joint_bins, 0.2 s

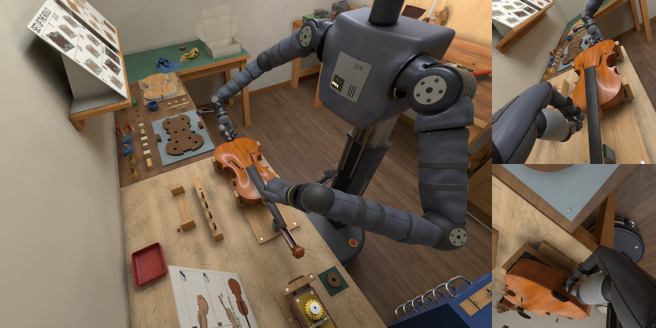R joints 10 59 -32 70 121 -74 68, 413 -340 879, 4 100 -1, 0 -1 -100, 0, tips 14 42 124, 18 52 126, 6 44 66, -10 42 58, -22 41 53. L joints 19 41 -28 114 77 -68 -34, 432 112 981, 0 -21 -98, -30 93 -20, 0, tips 15 -42 124, 24 -50 125, 6 -50 125, -10 -41 60, -22 -40 55. Torso joints 807. Base. Camera 679 466 1610, -27 -63 -73, -89 44 -6

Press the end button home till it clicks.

133 129 124 113 133 120 117 0 128 128 128 128 128 128 128 128 127 127 129 128 128 129 127 129 127 127 128 126 128 130 0 128 128 128 128 128 128 128 128 128 128 128 128 128 128 128 129 128 128 128
